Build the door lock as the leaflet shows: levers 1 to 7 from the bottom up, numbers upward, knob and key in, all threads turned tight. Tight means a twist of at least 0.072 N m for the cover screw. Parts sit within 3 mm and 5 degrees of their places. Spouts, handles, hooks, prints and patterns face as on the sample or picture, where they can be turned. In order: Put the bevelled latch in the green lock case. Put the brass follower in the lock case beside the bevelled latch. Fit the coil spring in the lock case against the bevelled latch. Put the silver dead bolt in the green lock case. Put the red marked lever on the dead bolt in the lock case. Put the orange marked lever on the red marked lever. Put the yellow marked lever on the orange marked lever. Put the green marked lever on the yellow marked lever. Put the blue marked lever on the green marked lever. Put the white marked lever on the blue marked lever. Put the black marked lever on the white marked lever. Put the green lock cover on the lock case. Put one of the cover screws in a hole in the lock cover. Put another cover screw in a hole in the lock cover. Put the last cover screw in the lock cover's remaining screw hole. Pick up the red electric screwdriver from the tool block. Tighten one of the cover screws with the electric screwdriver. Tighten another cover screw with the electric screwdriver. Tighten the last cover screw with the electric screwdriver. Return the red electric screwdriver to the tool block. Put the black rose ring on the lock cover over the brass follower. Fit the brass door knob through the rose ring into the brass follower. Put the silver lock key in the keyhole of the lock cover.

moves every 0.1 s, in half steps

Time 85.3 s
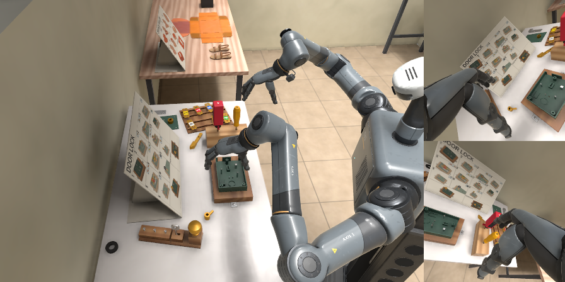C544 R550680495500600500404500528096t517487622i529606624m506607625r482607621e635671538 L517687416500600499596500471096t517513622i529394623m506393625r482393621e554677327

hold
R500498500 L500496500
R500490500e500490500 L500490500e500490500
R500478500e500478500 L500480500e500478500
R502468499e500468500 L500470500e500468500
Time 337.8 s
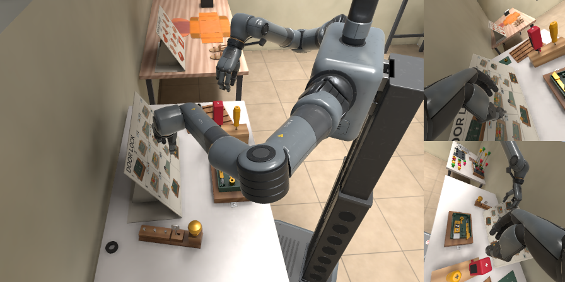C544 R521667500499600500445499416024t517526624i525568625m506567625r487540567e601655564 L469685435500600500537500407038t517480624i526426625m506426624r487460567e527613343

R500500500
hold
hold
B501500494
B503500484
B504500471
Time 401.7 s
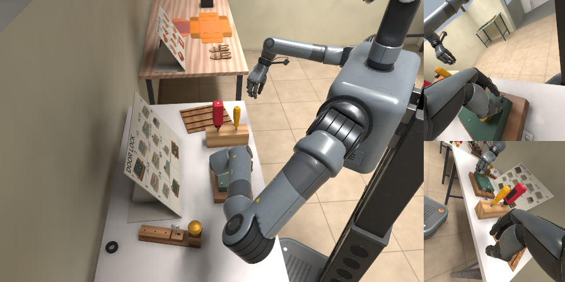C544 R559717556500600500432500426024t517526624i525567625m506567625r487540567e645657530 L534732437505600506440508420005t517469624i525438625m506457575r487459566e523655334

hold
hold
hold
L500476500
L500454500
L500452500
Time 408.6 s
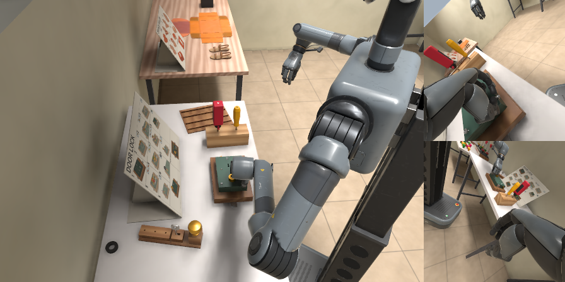C544 R604717586500600500432500426024t517526624i525567625m506567625r487540567e655649531 L536737438500600500485500401000t518460607i525439609m506456575r487459567e536665330

Lt500498500
Lt500501500i500502500r500500499
Lt500499499i500504499m500500497r500500497
hold
L500500500m500500497r500500497
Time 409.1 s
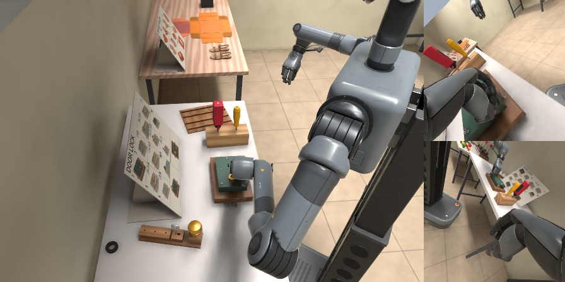C544 R604717586500600500432500426024t517526624i525567625m506567625r487540567e655649531 L536738438500600500485500401000t518459606i525442608m506456573r487459564e536665330

Lt500499500i500502500m500500497r500500497
Lt500499500m500500497r500500497
Lt500498500i500501500m500500497r500500497
Li500501499m500500497r500500497
Li500501499m500500497r500499498
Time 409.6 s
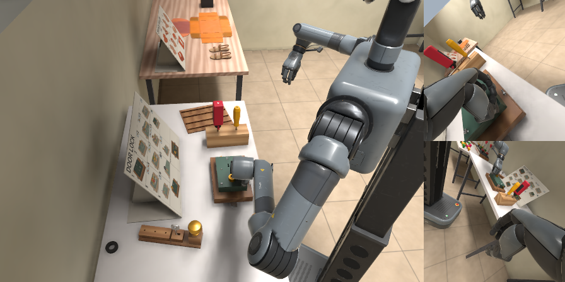C544 R604717586500600500432500426024t517526624i525567625m506567625r487540567e655649531 L536737438500600500485500401000t518457606i525444607m506456568r487459559e536665330

Lt500498500i500502500m500500497r500499498
Lt500501501i500503501m500500508r500501508
Li500503501
Li500504501
R494498495e506494498 L500492500t499508501i500497501
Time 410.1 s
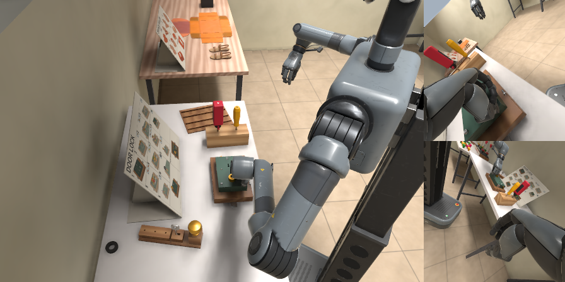C544 R604717586500600500432500426024t517526624i525567625m506567625r487540567e655649531 L536737438500600500485500401000t517458607i525446609m506456575r487460567e536665330

R475496478e512496497 L500464500500506500500t500513500i501491500
R455494459e517500493 L501440502500524500500t500517500i501485500
R436492444 L502434501500556500500
R425492437 L503438503498584499500e399426546
R417492431 L504448507497600497500e411446568
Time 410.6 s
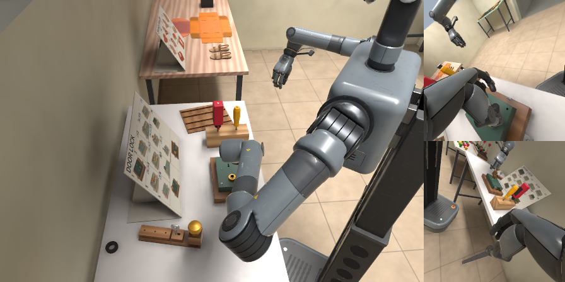C544 R589715573500600500432501426024t517526624i525567625m506567625r487540567e658649529 L536722439499600499441499419016t517476608i526431609m506456575r487460567e521652334

R415492429 L509460510496606495500e429474583
R414490427 L513472509495608497500
R415490425 L517482508495608497500
R413488423 L517492509495608497500
R413488423 L517504509496608499500
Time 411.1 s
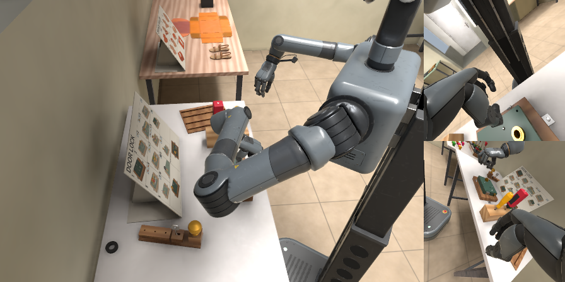C544 R565713552500600500432501426024t517526624i525567625m506567625r487540567e654654529 L540718441498600497400499507016t517476608i526431609m506456575r487460567e506650360

R416490427 L515516508496606501500
R417494429 L512528507497608503500
R428502438 L510542505497608503500
R446512451 L509552504497602503500
R471522473 L509558504499590502500e514502577
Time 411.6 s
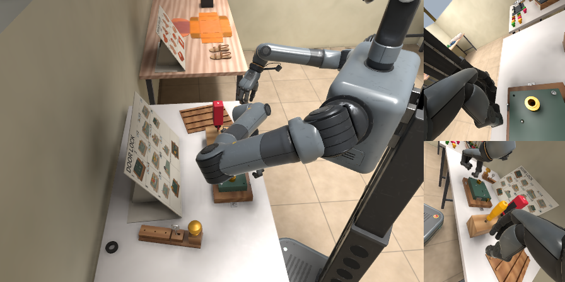C544 R545714536500600500432500426024t517526624i525567625m506567625r487540567e643659528 L542728442494600498451499587016t517476608i526431609m506456575r487460567e507654386

R491526490 L507560502499572502500e508486569
R499518498 L502552501501542504500e507492546
L500538500501514502500
L501522498
hold
